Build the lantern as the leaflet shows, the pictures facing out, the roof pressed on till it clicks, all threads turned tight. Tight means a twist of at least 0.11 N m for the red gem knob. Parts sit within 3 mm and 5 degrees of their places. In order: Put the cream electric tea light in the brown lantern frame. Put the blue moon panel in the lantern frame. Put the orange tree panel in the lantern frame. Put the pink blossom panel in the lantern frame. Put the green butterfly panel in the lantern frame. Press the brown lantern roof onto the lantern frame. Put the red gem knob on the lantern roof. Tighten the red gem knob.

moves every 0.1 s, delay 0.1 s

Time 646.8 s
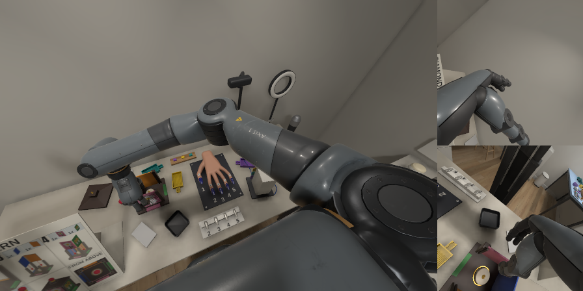C551 R430637305492598520537522410042t517517624i526575625m506577625r487541566e504556320 L368554260515495599595474485096t517513622i529394623m506393625r482393621e439599158 E477551

R541463506498502499500t500502500i500498500m500496500e543474528
R547472506497502499500t500503500e546480524
R551483507497503498500t500506499i500497499m500496499e549486520
R554492507497503498500t500501500i500499500m500499500e551490517
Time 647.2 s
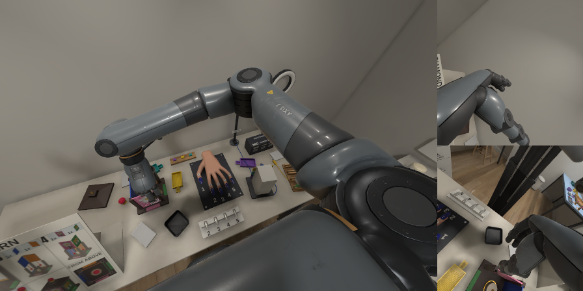C551 R448625307493598517534519408036t517520623i526573624m506572625r487541566e523547331 L368554260515495599595474485096t517513622i529394623m506393625r482393621e439599158 E477551

R557498507497503498500t500501500m500501500e553493511
R557500508496503498500t500499500e552492507
R557501508496503498500e551493503
R556501507497502498500e553492498
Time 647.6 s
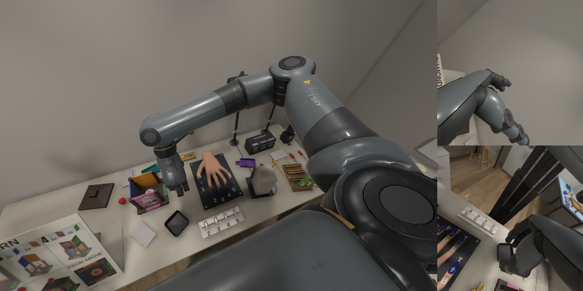C551 R473624311495599513530514406036t517521623i526573625m506573625r487541566e546543334 L368554260515495599595474485096t517513622i529394623m506393625r482393621e439599158 E477551

R556501507497502498500e552492494 Le500501500
R556500507497503498500e553491490
R556499508497503499500e550490486
R557501507497503499500e547491482
